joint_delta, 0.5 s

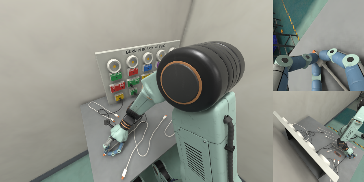R joints -2 8 132 62 59 31, 296 202 813, -15 75 -64, 14 -63 -77, 7, tips 0 -9 142, 12 3 144, -13 3 144. Torso joints 87. Base. Head -31 39. Camera 74 165 1344, 66 -41 -63, -52 -85 0

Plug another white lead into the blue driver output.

R500471494482517535493t500501500i488497495m512499495 B500500500 E500500
